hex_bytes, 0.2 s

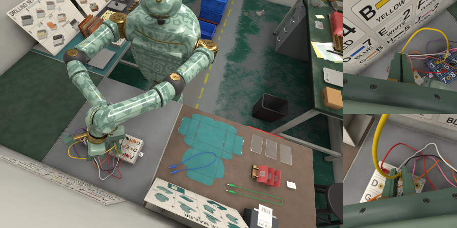R -212 762 179, 14 78 -61, -97 -1 -25, 11. L -271 621 123, -42 82 -39, -38 23 90, 2. Base. Camera 875, 5 89 45, 100 -6 0

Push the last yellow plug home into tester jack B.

7F580380A800800800FEF80080B80B800800800FFF800800800
